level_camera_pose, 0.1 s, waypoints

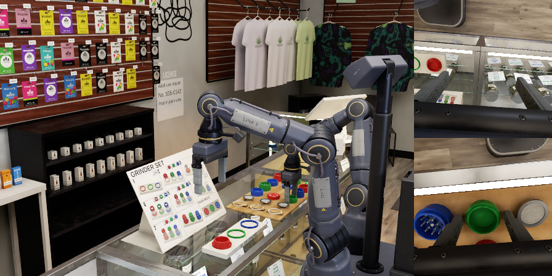R 361 719 1918, 0 100 0, -55 0 -84, 68. L 8 424 1240, 0 100 0, -55 0 -83, 110. Base. Camera 748, 0 23 97, 100 0 0
R590680729500600500445500416068 L502606560500600500445500417110 B500500500

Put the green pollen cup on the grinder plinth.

R590680729500600500445500417028
